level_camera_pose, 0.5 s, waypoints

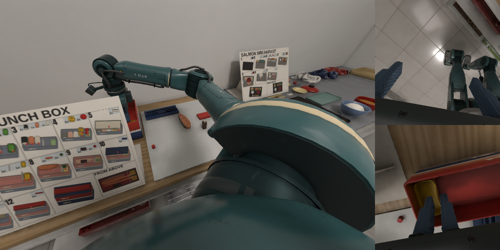R -261 338 423, -2 100 0, -37 0 93, 11. L -393 220 -202, 0 100 0, 60 0 80, 110. Base. Head -53 42. Camera 443, 0 67 74, 100 0 0
R435584356498600500463500593011 L402555200500600500560500580110 B500500500 E500500

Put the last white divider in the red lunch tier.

R453578358499600500483499599011
